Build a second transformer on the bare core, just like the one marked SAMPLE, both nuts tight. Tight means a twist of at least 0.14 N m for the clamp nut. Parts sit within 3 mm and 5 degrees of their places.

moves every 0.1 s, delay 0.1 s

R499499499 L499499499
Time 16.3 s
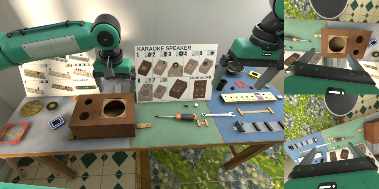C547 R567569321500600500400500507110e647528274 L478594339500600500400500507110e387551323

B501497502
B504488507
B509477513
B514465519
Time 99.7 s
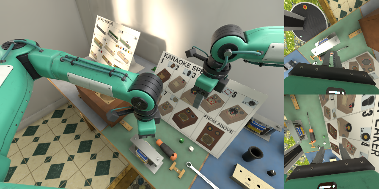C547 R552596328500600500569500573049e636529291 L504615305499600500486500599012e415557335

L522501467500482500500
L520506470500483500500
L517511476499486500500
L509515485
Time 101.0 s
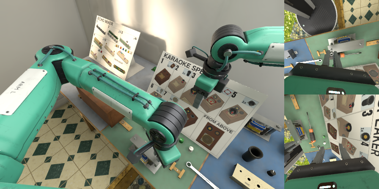C547 R552596328500600500569500573049e636529291 L514622290500600500458500591012e436563338

L499512499
L499509499
L499507499
L500506499
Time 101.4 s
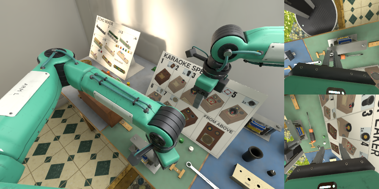C547 R552596328500600500569500573049e636529291 L514627290500600500458500591012e436566338

L500504499
hold
hold
L499501499500505500500
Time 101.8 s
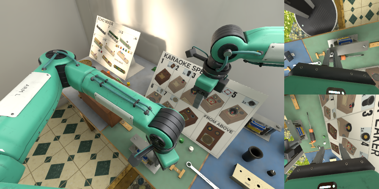C547 R552596328500600500569500573049e636529291 L515628290500600500458500591012e436567338

L499500500500514500500
L499500500500530500500e500493500
L499500499500545500500
L499500499500553500500
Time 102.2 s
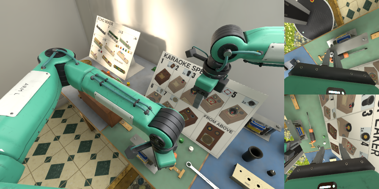C547 R552596328500600500569500573049e636529291 L514628290499600500488500599012e436565338

L499500499500554500500
L499500499500554500500
L499500499500554500500
L499499499500554500500
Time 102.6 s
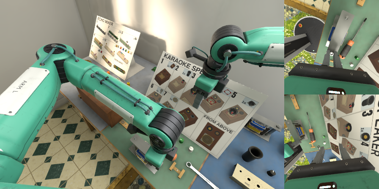C547 R552596328500600500569500573049e636529291 L514629290499600500562500579012e437562338

L499499499500554500500e500491501
L499499499500554500500
L499499499500554500500
L499499499500553500500
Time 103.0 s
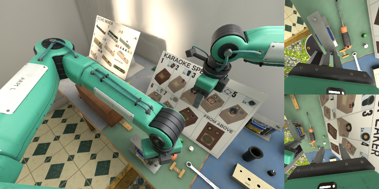C547 R552595328500600500569500573049e636529291 L514628290499600500599501511012e437558338

L499499499500554500500
L499499499500554500500e500491500
L499499499500554500500
L499499499500554500500
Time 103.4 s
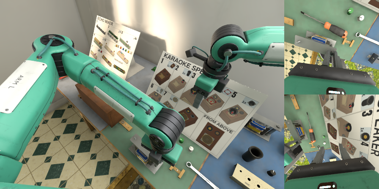C547 R552596328500600500569500573049e636529291 L514629290500600500578500437012e438555338

L499499499500554500500
L499499499500554500500
L499499499500552500500
L499499499500540500500
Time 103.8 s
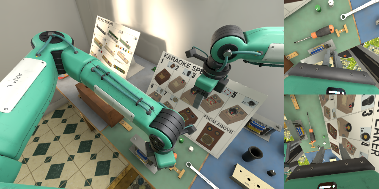C547 R552596328500600500569500573049e636529291 L515629290500600500520500402012e439553338

L499499499500525500500
L499499499500512500500
hold
hold
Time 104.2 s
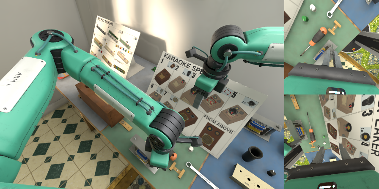C547 R552596328500600500569500573049e636529291 L515629290500600500478500403012e439552338

L499499499500494500510
L499499499500486500509
L499499499500469500500
L499499499500453500500e498503500
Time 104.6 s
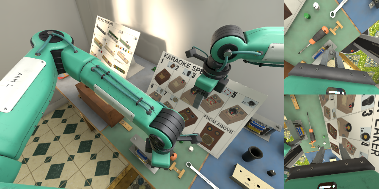C547 R552596328500600500569500573049e636529291 L515628290500600500492500400021e439552338

L499500500500444500500
L499500500500443500500
L499499499500443500500
L499499499500443500500
